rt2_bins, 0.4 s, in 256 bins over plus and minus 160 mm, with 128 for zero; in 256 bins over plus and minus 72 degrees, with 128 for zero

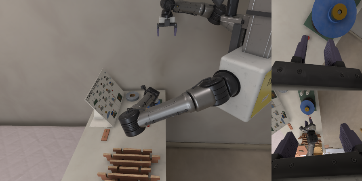R 546 29 574, 0 7 -100, -66 -75 -5, 94. L 477 267 161, 47 -17 -86, -33 -94 0, 39. Base. Camera -307 816 987, 70 -41 -59, -57 -81 -12

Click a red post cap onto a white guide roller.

0 128 128 128 128 128 128 0 106 156 73 129 129 137 150 128 128 128
